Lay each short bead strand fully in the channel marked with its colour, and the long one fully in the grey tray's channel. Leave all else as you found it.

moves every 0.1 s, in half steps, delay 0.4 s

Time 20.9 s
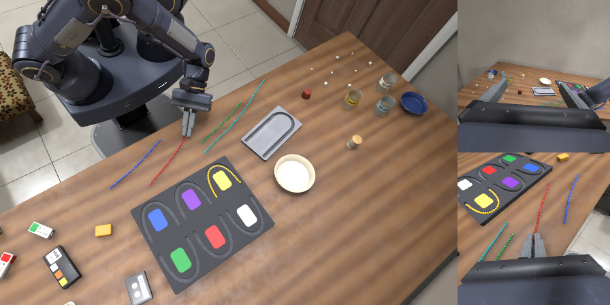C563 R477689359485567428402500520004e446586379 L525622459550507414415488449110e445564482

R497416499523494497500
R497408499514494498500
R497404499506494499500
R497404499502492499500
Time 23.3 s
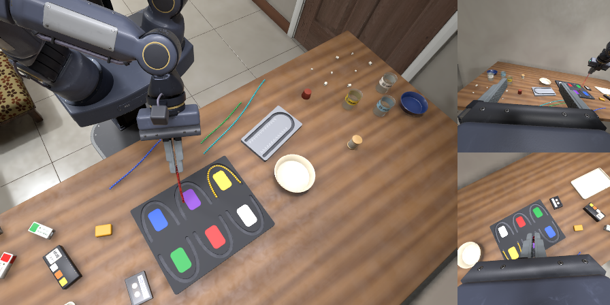C563 R479637307509582443401500485004e400568354 L525622459550507414415489449110e445564482

R498498495
hold
hold
hold
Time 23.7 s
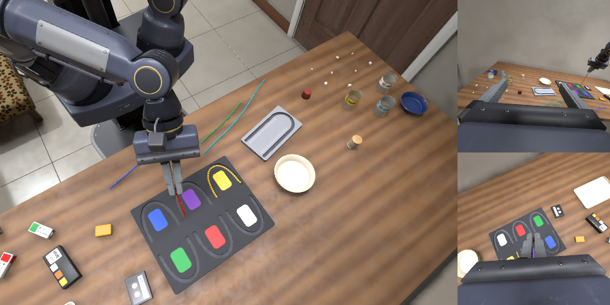C563 R480637297511581443402500481004e400570351 L525622459550507414415489449110e445564482

hold
hold
R499498503
hold
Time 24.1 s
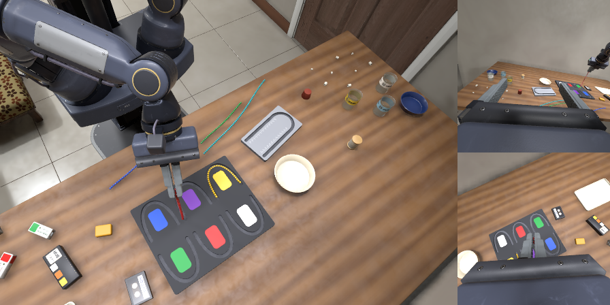C563 R480637296511581443402500481004e400570351 L525622459550507414415489449110e445564482

hold
hold
R498500501
R499500503503500501500
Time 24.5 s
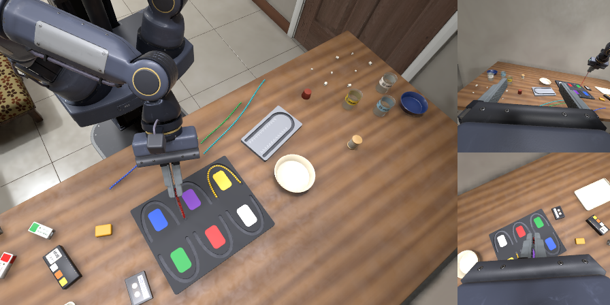C563 R480637296511581443402500481004e400570351 L525622459550507414415489449110e445564481

hold
R501500497500500500500
R502502495
R503504492
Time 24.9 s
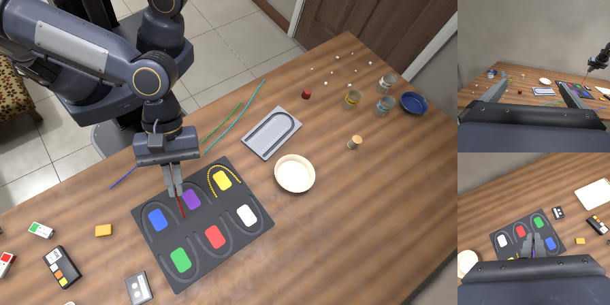C563 R480637296511581443402500481004e400570351 L525622459550507414415489449110e445564482

R504508489
R507512486
R512510482
R513508481
